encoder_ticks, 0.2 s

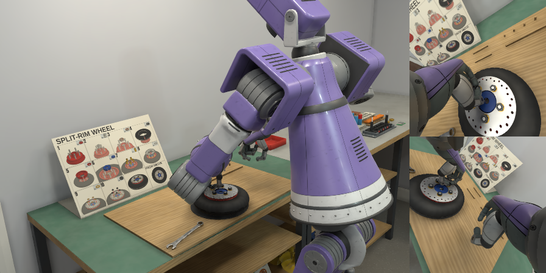R joints 43 68 -61 130 34 -51 38, 356 -177 121, -1 0 -100, 87 50 -1, 9, tips 17 30 106, 18 64 108, 6 43 74, -10 40 66. L joints 45 23 -67 110 11 -93 78, 386 17 67, -13 -5 -99, -97 -17 14, 2, tips 18 -35 107, 19 -59 108, 6 -44 74, -10 -40 66. Torso joints 516. Base. Camera -591 967 709, 69 -65 -31, -70 -71 -5
2535,2817,1353,3527,2439,1467,2484,9,17,30,106,18,64,108,6,43,74,-10,40,66,2565,2306,1289,3294,2173,985,2932,2,18,-35,107,19,-59,108,6,-44,74,-10,-40,66,516,0,0,2048

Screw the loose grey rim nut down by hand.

2536,2817,1354,3528,2439,1466,2485,9,17,30,107,18,64,108,6,43,73,-10,40,65,2596,2388,1265,3318,2267,1160,2760,3,18,-35,107,19,-58,108,6,-44,74,-10,-40,66,516,0,0,2048
